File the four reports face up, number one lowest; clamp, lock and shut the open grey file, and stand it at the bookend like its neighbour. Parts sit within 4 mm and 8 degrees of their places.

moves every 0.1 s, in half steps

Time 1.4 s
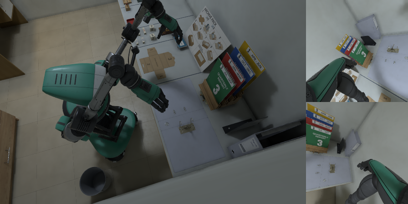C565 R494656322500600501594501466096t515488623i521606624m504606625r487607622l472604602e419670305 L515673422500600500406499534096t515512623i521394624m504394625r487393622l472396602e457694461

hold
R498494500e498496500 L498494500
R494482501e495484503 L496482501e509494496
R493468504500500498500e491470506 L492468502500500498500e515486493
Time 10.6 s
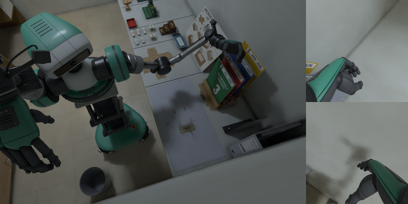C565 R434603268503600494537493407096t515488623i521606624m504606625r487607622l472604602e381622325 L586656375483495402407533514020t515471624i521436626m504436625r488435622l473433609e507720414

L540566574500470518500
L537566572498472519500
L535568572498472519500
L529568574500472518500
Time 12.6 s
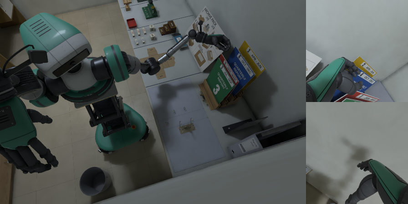C565 R432603268503600494537493407096t515488623i521606624m504606625r487607622l472604602e380622325 L599690423542502409410506458020t515471624i521436626m504436626r487435622l471433609e490733424

L498512502498498500500
L485516507496496499500
L469522510495494495500l501499500
L461528508494492493500t500499500i500501500m500501500r500501500l501501500
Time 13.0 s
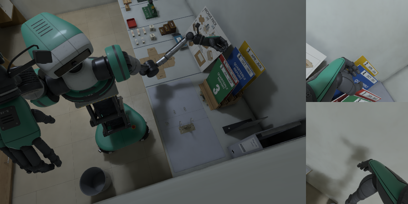C565 R434603268503600493537493407096t515488623i521606624m504606625r487607622l472604602e381622325 L595695424546499411411506454024t515472624i521434626m504434626r487433622l472431609e486737422

L472532491495492495500
L490532471l500501500
L506522458
L512510457t500499500i500503500m500503500r500503500l500502500
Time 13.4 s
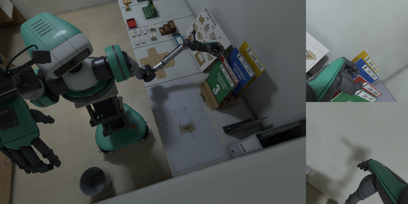C565 R434603268503600493537493407096t515488623i521606624m504606625r487607622l472604602e381622325 L594700418548496412413507452022t515472624i521435626m504435626r487434622l473432609e481743416

L520502467498502502500t500496500i500505500m500505500r500505500l500505500
L525502483499504504500i500506500m500506500r500506500
L530504496499506504500t500496501i500506500m500506500r500506500l500505500
L531508504499506504500t500496501l500504500
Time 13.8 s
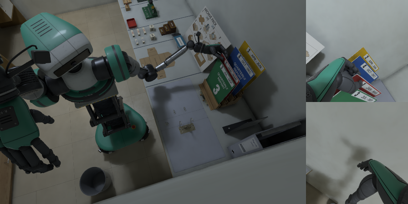C565 R434603268503600493537493407096t515488623i521606624m504606625r487607622l472604602e381622325 L599701415545497411411504455011t515468625i521441626m504442626r487441622l473438609e484741416

L524508505500506500500t500496500
L511506504501506496500t500496499i500503499m500501499
L502504502503504495500i500501500
L500502500
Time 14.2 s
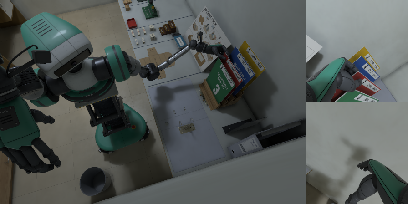C565 R434603268503600494537493407096t515488623i521606624m504606625r487607622l472604602e381622325 L602702416542497409409506458005t516463624i521444625m504444625r487443622l473440609e488738416

L500500500502500498500i500499500
Lm500500501
hold
Lt499499500i500502500m500501500r500503500l500502500
Lt499496500i500505500m500505500r500506500l500505500
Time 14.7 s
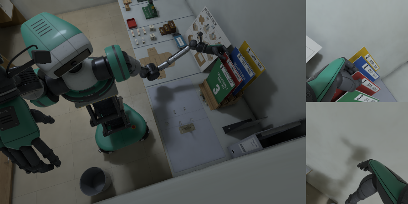C565 R434603268503600493537493407096t515488623i521606624m504606625r487607622l472604602e381622325 L602703416542497409410507458005t515463624i521444625m504444626r487443622l473440609e488738416

Lm500505500
Lt500498500m500505500l500505500
Lt502483493i499509496m500503497r501503500l500505500
Lt505465480i498519490m501507494
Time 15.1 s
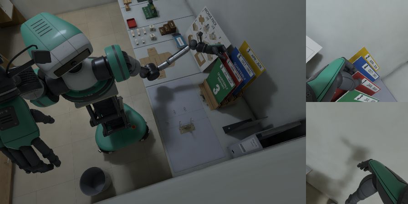C565 R434603268503600493537493407096t515488623i521606624m504606625r487607622l472604602e381622325 L602702416542497409410507458000t515461624i521447626m504448626r487448622l473447609e488738416

Lt509452466i498527484m501512492r502508496
Lt508455468r501509495l501503499
Li497529484m500514493r501510495l501504499
Li498529483r501509496
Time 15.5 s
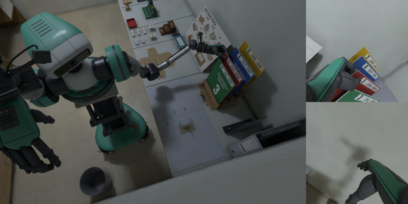C565 R434603268503600493537493407096t515488623i521606624m504606625r487607622l472604602e381622325 L602703416542497409410507458000t516458623i521446625m506447625r487449622l473449610e488738416

hold
Ll501502499
hold
L498498500
L496498501
Li498528484m497513492r502509495l502503499
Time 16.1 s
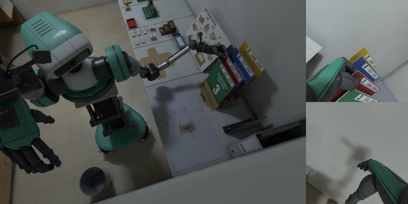C565 R434603268503600493537493407096t515488623i521606624m504606625r487607622l472604602e381622325 L601702416542497409410508458000t516458623i521447625m508448625r487449622l473449609e488739416

hold
hold
L504480501498500500500
L509458502498502498500
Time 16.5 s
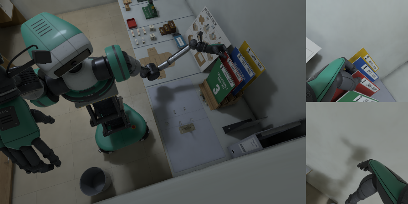C565 R434603268503600493537493407096t515488623i521606624m504606625r487607622l472604602e381622325 L602700416542496409410508458000t516459623i521447625m508448624r487450622l474450609e488738416

L511432504499502496500
L513416502499500496500
L508404490497498496500
L501400477497498495500m497514492r502507497
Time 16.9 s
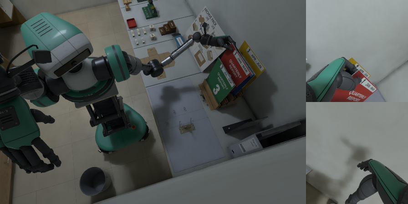C565 R434603268503600493537493407096t515488623i521606624m504606625r487607622l472604602e381622325 L604682415541494409410511458000t517458623i521446625m508448624r487452620l475452609e494732419

L498400470499498494500r502506497l499500500e519474512
L498402470499498494500i498529483m498513493r501505498
L498402470499498494500m501509495r501504498
L498402470496498493500t506456469i498530482m502508496l499500500
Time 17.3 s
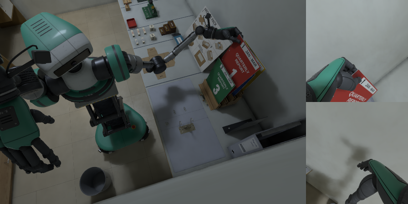C565 R434603268503600494537493407096t515488623i521606624m504606625r487607622l472604602e381622325 L604661408542492410411514457000t517458623i520446626m504449624r488453620l474451609e499726421

L496400470496498493500
L496402470499498494500m501510495
L498402470499498494500
L498404472497498495500e528450507
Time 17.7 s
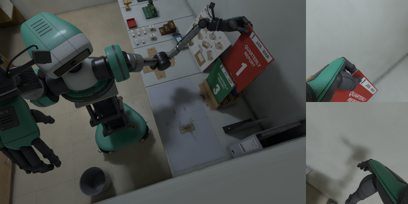C565 R434603268503600494537493407096t515488623i521606624m504606625r487607622l472604602e381622325 L604640401543489410412518456000t517458623i521446626m506449624r488452620l473452609e506717421

L498420478497498495500m499511493r500504498l500499500
L497444484499498496500
L498470492
Lm500510495l500501500
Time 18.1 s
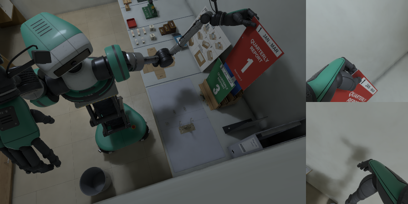C565 R434603268503600494537493407096t515488623i521606624m504606625r487607622l472604602e381622325 L603630398543488411413520455000t516458623i521446626m504449624r487452620l473451609e510710422

hold
L498498500m501509496
L497498496498500500500
L491502484495500505500t505457470i498531482m502508496l499499500
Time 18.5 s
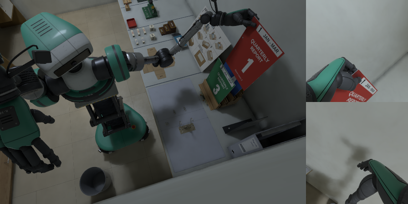C565 R434603268503600494537493407096t515488623i521606624m504606625r487607622l472604602e381622325 L603630398543487411413519455000t516458623i521446626m503449624r487452620l473452609e510710422

L485508466490502512500
L476518444486504521500
L471528428481504528500
L469542427480504531500
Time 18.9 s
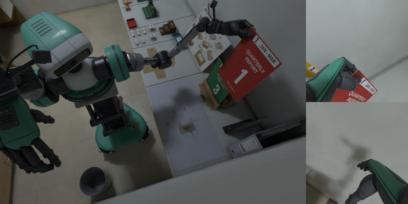C565 R434603268503600494537493407096t515488623i521606624m504606625r487607622l472604602e381622325 L598635385544485412410499456000t516458623i521446626m503449624r487452620l472451609e508714421

L472558432480506533500
L478574441482508532500e477534499
L484584450484508532500
L485592456486508531500
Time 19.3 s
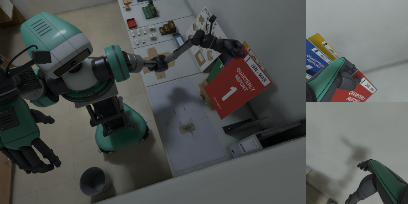C565 R434603268503600494537493407096t515488623i521606624m504606625r487607622l472604602e381622325 L594652374544484412412472461000t516458623i521446626m503448625r487451621l472451609e503722420

L486596460486508531500
L487598464488508531500t505457470i498531481m502510495l501501500e467538497
L487598466488508531500
L487598466490508529500
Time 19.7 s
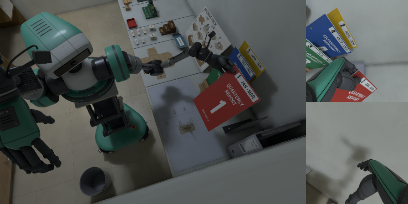C565 R434603268503600494537493407096t515488623i521606624m504606625r487607622l472604602e380622325 L591673366543486411419450469000t516458623i521446625m504448625r487451621l473451609e496730419

L485598464490508529500
L482596461490508529500e466530493
Re503500504 L479594457490508531500e468526494
L476590452490508531500e471524490
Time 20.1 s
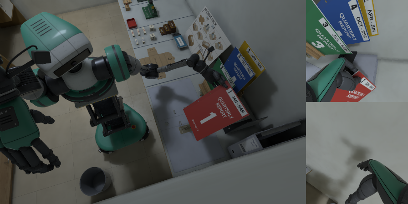C565 R434603268503600494537493407096t515488623i521606624m504606625r487607622l472604602e380622325 L587694357541488409430432478000t516458623i521447625m505448625r487450621l473451609e489737416

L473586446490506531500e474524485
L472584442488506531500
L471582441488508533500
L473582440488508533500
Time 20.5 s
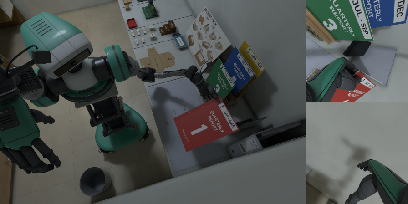C565 R434603268503600494537493407096t515488623i521606624m504606625r487607622l472604602e381622325 L581713345539490408447416487000t515458623i521447625m505448625r487450621l473451609e483743412

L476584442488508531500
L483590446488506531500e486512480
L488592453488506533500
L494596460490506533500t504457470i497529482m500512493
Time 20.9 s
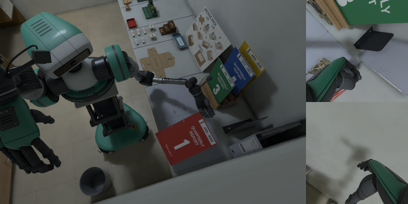C565 R434603268503600494537493407096t515488623i521606624m504606625r487607622l472604602e381622325 L578732334537491408468405496000t511449619i520456621m504446626r488455619l473451609e480746408

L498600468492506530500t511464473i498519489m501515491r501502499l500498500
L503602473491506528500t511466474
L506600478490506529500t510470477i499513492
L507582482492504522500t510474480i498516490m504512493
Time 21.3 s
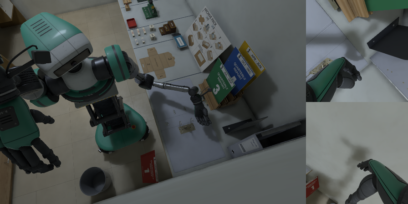C565 R434603268503600494537493407096t515488623i521606624m504606625r487607622l472604602e381622325 L579754328535492407488401504000t512441615i520458621m502450624r489456619l473449609e479747402

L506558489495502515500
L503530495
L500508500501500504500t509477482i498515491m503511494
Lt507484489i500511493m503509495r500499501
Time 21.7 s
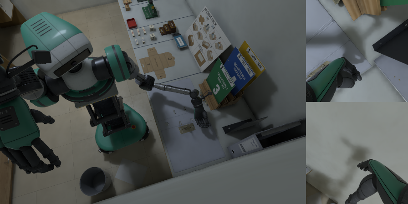C565 R434603268503600494537493407096t515488623i521606624m504606625r487607622l472604602e381622325 L579760327535492407493400506000t512440615i520458621m502450624r489456619l473449609e480747400

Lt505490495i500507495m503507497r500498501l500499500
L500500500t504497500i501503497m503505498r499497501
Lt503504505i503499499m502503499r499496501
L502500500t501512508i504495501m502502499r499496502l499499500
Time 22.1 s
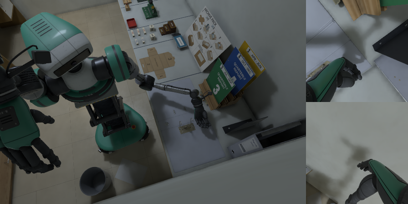C565 R434603268503600494537493407096t515488623i521606624m504606625r487607622l472604602e381622325 L579760327535493407494400505000t514440618i523456620m503448625r488452620l473448609e480747400

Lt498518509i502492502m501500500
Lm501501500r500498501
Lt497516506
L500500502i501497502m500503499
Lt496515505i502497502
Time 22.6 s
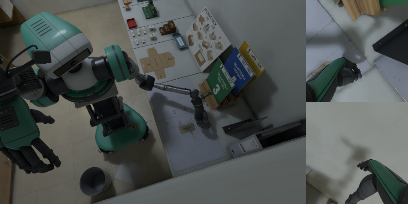C565 R434603268503600494537493407096t515488623i521606624m504606625r487607622l472604602e381622325 L580760328535493407494400505000t515442621i524452621m503448626r488450621l472448609e480747400

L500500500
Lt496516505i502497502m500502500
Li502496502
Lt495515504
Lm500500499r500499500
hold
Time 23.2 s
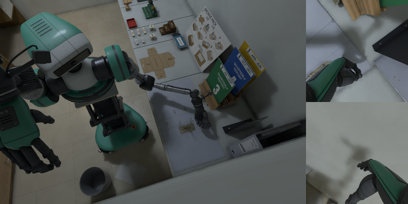C565 R434603268503600494537493407096t515488623i521606624m504606625r487607622l472604602e381622325 L580760327535493407494400505000t514446622i525451622m503450627r488449621l472448609e480747400

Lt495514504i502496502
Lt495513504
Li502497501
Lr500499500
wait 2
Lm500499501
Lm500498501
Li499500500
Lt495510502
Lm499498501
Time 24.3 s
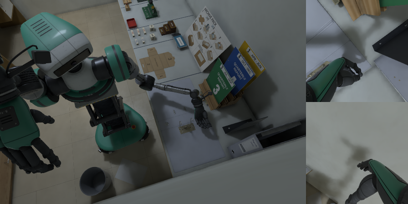C565 R434603268503600494537493407096t515488623i521606624m504606625r487607622l472604602e381622325 L580760327535493407494400505000t514450624i527447624m503451626r488448621l472448609e480747400

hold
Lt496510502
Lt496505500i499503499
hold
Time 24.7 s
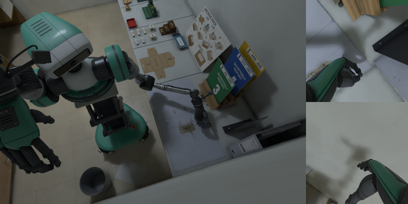C565 R434603268503600494537493407096t515488623i521606624m504606625r487607622l472604602e381622325 L580760327535493407494400505000t514451623i526449623m503451626r488448621l472448609e480747400

hold
L500478510504504497500t497507502m499496501r500498500l500498501
L500452518509510494500t497518503i501491501m499488502r500494500l498491501
L497424527516518489500t497529503i500480501m498478503r499482501l500484501
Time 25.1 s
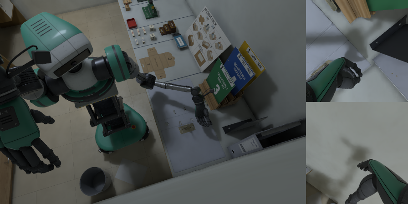C565 R434603268503600494537493407096t515488623i521606624m504606625r487607622l472604602e381622325 L579753330530496405491400501000t512460625i526446623m502444627r488444621l472443610e482746402

L494408532520524486500t498529502i499477501m499478501r499480500l500483500
L483410526522526485500t500518500m500485499r500485500l500487500
L470422514523526485500t501508499i498492500m501492498l501490499e533468540
L453440501523528485500t502501499i498498500m502497498r501497500
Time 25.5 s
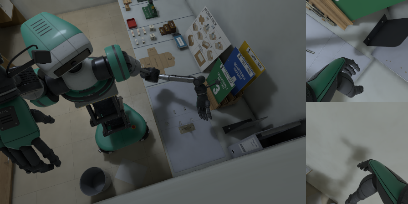C565 R434603268503600494537493407096t515488623i521606624m504606625r487607622l472604602e381622325 L574736334512510401479403488043t511483625i525425624m502425627r487426622l472426610e490739410

L439456492523528485500i498499500m502499499
L425472485523528485500t502499500i498500501
L414484477523528485500
L407496472522528485500
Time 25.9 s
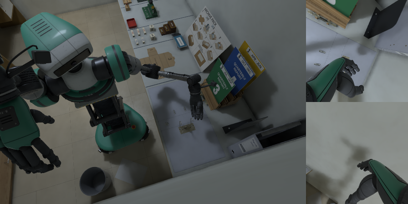C565 R434603268503600494537493407096t515488623i521606624m504606625r487607622l472604602e381622325 L556732330494527404465409476042t513482625i522425625m503425626r488425622l473423609e491737415

L400508469522528485500t501499500m500501500
L397516468522528487500i499500500e492496522
L397522468520526490500e496492521
L400526469518524488500t501499499m501500499
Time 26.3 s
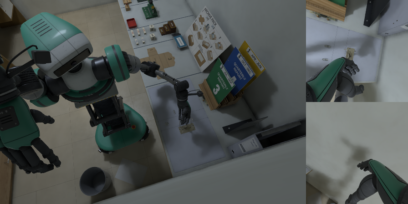C565 R434603268503600494537493407096t515488623i521606624m504606625r487607622l472604602e381622325 L534736324480543412451418471041t514481625i521425625m503426626r488425622l473423609e489736420

L400530469518526488500
L402536469518526490500t501500500
L402540471518524490500
L403544475520524490500e518486500
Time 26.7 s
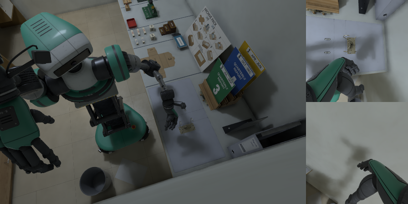C565 R434603268503600494537493407096t515488623i521606624m504606625r487607622l472604602e381622325 L512745318469556423439426470041t515481624i521425625m504425625r488425622l473423609e489735421

L405546476520526490500e524484495
L408552480518528490500e524488487
L411558484518528490500e523492481
L416564487518528488500
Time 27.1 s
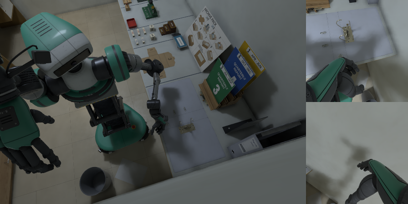C565 R434603268503600494537493407096t515488623i521606624m504606625r487607622l472604602e381622325 L492757314461569439428436473041t515481625i521425625m504425625r488425622l473423609e494732419

L419570492520528490500
L424576499520530490500
L429580504518532490500
L436584509518532490500
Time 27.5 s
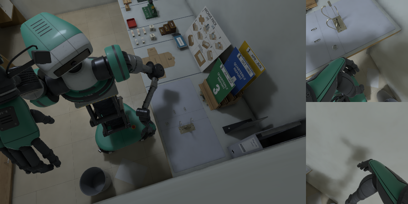C565 R434603268503600494537493407096t515488623i521606624m504606625r487607622l472604602e381622325 L476774315455580459418445482041t515481625i521425625m504425625r488425622l473423609e496734413

L441586512519532492500
L448590515519532492500e492514479
L455594517518532490500e492514479
L459598519516532491500
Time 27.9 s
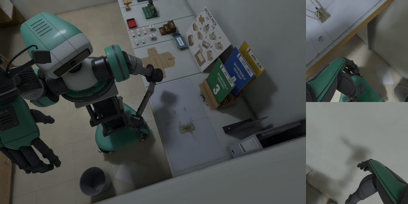C565 R434603268503600494537493407096t515488623i521606624m504606625r487607622l472604602e381622325 L466795319454587482412453495041t515481625i521425625m504425625r488425622l473423609e493737408

L462600516515532493500
L466602515515530493500
L470600512515528493500
L475582509511524494500
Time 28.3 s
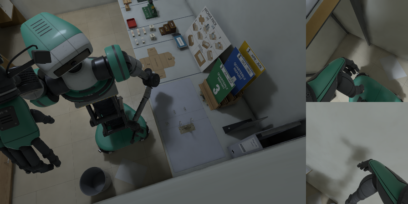C565 R434603268503600494537493407096t515488623i521606624m504606625r487607622l472604602e381622325 L459817323456590502411456510041t515481625i521425625m504425625r488425622l473423609e488742403

L483558506507518494500
L492530502
L498508500
L498500502500500500500
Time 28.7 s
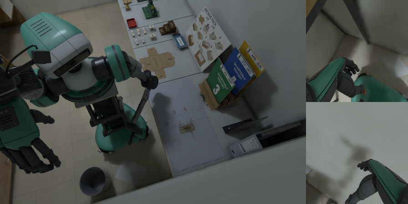C565 R434603268503600494537493407096t515488623i521606624m504606625r487607622l472604602e381622325 L457822324458591506410458514041t515481625i521425625m504425625r488425622l473423609e485744400

hold
L500500500 B499499501
B496495505
B491486513
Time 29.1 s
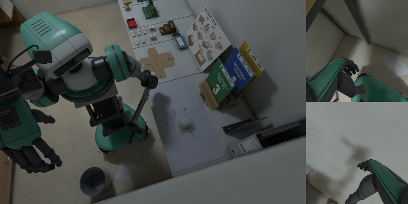C565 R434603268502600494538493408096t515488623i521606624m504606625r487607622l472604602e380622325 L456823325458591506410458514041t515481625i521425625m504425625r488425622l473423609e484744401

B484477522
B479469529
B476465533
B475463534
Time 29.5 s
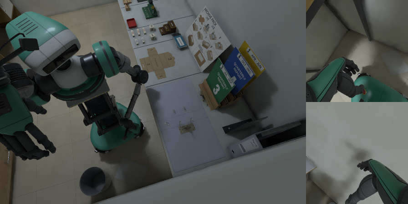C565 R426603276503600494546493411096t515488623i521606624m504606625r487607622l472604602e370622327 L445822334458591502409458506041t515481625i521425625m504425625r488425622l473423609e468744411

B476464533
B479468530
B483476524
B489485515
